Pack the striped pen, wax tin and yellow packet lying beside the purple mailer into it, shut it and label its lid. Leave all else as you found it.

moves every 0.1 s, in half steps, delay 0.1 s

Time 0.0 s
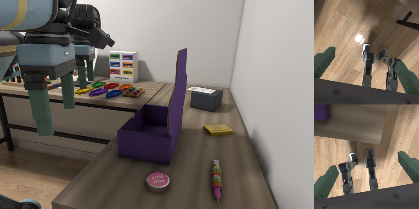C519 R459537335500600501511501401110e451496259 L442541419499600500512500401110e414499490

hold
B501502498
B503506492
B506512484
B509519476
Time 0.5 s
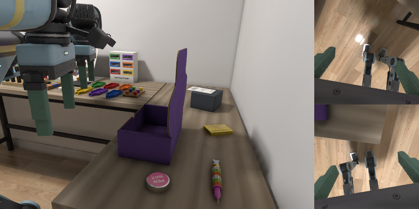C519 R459537334500600501510501400110e450496259 L443541419499600500510500400110e415499491

B511524469
B513528464
B515532460
B517534456
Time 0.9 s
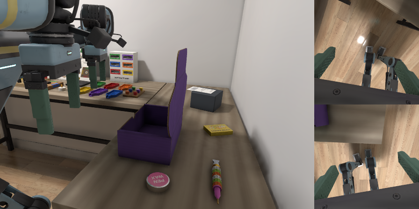C519 R460537336500600501500501400110e445496261 L452541422499600500500500400110e430499495

B517535455
B517534455
B516532457
B515530460
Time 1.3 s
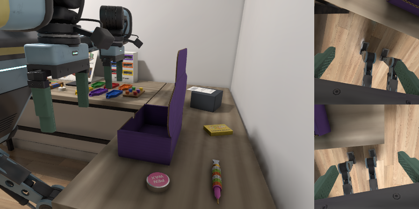C519 R462537337500600501486501401110e437496265 L466541424499600500487500401110e453499499

B513527465
B511523471
B508518478
B505511485
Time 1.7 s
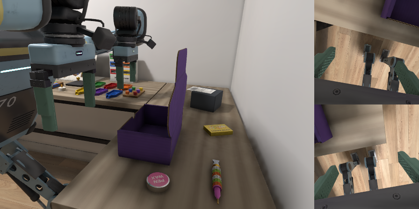C519 R464537338500600500477501403110e431496269 L476541424499600500477500403110e473499499

B502505493
hold
hold
hold
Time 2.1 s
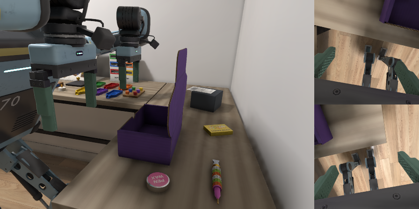C519 R464537338500600501475501403110e429496270 L478541423499600500475500403110e477499499

hold
R529514501501488492460 L535506504497512496492
R557528500503476483500 L570512505493526495500
R577540500504466479500 L593518507491534494500
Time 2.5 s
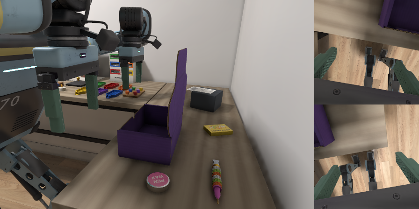C519 R468539338505600501481502402095e430496270 L483542424501600499469499405102e477500500

R587544500502462475500 L601518508490538492500
R589544500502458475500e513532502 L605518509490542490500e499518504
R591542500502458475500e511530502 L605520509490544490500e499508504
R591542500502458475500e509532502 L606522511490544492500e506520497
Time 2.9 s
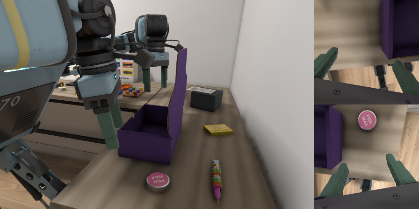C519 R486548338520598506510504401070e433504271 L505546425504599490443494418102e477506502

R591542500502458477500 L606522513490546492500
R583536499502464479500 L603524516491550494500
R569534500503470481500 L601526518491552494500
R539534501502482487500 L600528514491550494500
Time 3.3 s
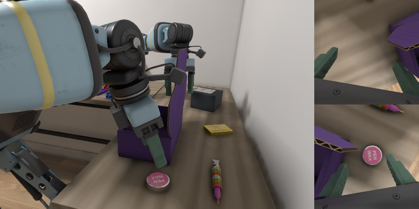C519 R504557337532594514538501408070e435511272 L527551429504598481418492444102e479510500

R511536502501494494500 L600528504491548494500
R498524500 L593526475493540493500e536510428
L577524445495530493500e537502414
L554516415499518492500
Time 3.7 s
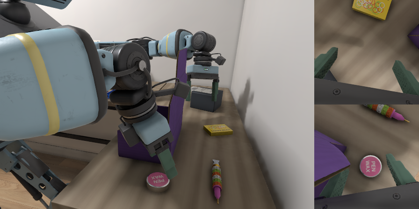C519 R507563337535592517543500410070e436516272 L547557427500597474404493473102e485514490

L534510398498506490500
L523504394498500490500
L522504407499500492500
L514520443
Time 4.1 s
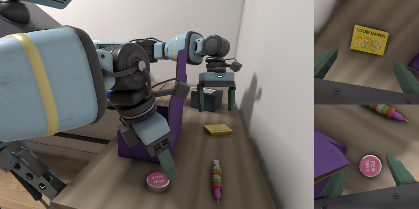C519 R507563337535592517543500410070e436516272 L555559407504596473402498478102e491515471

L504536479
L502528500
L500508500
hold
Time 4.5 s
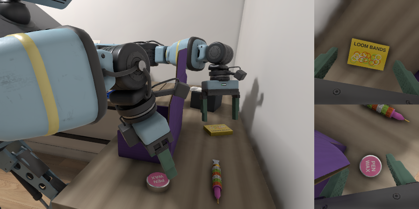C519 R507563337535592517543500410070e436516272 L556564402506596473402500478102e492517464

hold
R499518496
R499534492500498500500
R497542492
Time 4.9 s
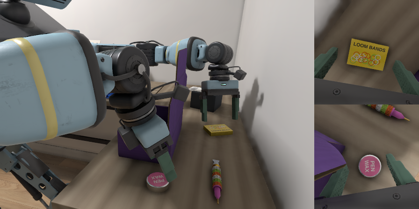C519 R507565337535592517543500410070e435517272 L556564402506596473402500478102e492517464

R499540496e495514495
R500534500e500510498 Le500494500
R500524500e500508500
R500512500
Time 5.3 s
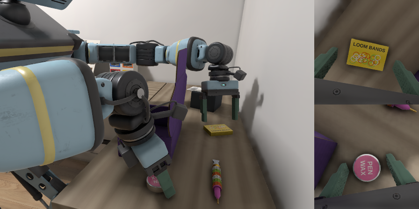C519 R507573336535592517544500410070e435520271 L556564402506596473402500478102e492517464

L500502500
R500506500
hold
R500506500502500502474
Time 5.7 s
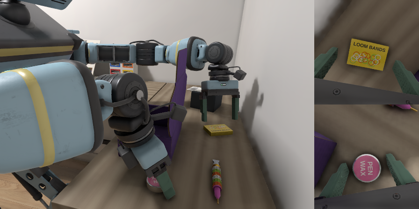C519 R507573336536592517544499410070e435521271 L556564402506596473402500478102e492517464

hold
hold
hold
R497502505
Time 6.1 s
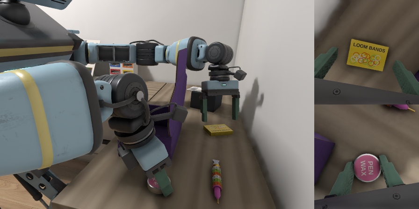C519 R507573335536592517544499410047e434521271 L556564402506596473402500478102e492517464

R500482500
R502456498502502502500
R492432510505514503500
R477426531508528509500
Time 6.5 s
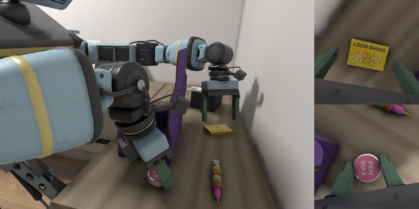C519 R507567336535592517542501409047e434519271 L556564402506596473402500478102e492517464

R478426557510538508500e528454529
R483432576509544506500
R496446590505548503500
R505466597498548500500
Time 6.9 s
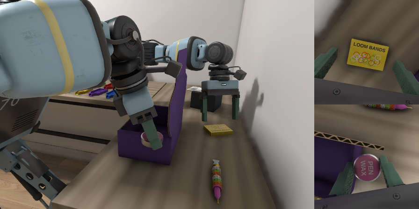C519 R503552349535593513514509401047e439510276 L556564402506596473402500478102e492517464

R515484595491548498500
R516500587486546499500e558468617 Le500502500
R513516559487532498500
R505528530494516499500
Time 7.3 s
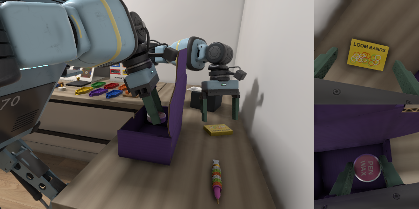C519 R506549368537593494480502402047e453503298 L556564402506596473402500478102e492517464

R501522508500506498500
hold
R500500500500500500500
hold
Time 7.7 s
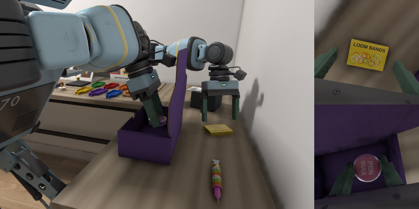C519 R506553370538592491476501403047e456504304 L556564402506596473402500478102e492517464

hold
R500528498 L499514492
R498556498 L496530487502498500500
R496574499 L498542488
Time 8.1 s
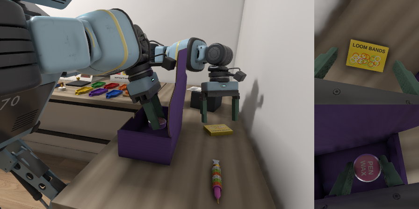C519 R506557370538592491476500403047e456505304 L556566401506596473402500478102e492517464

R496574499e504536501 L499540494
R498560498e502526500 L500532500
R500538500 L500524500
R500518500
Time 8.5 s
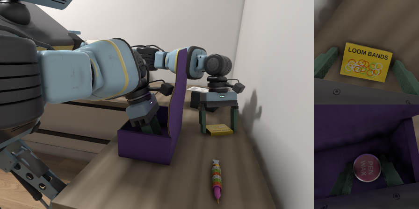C519 R506571370538592491476500403047e456512304 L555574400506596474403500478102e492521463

L500510500
hold
L500510500500500498500
hold
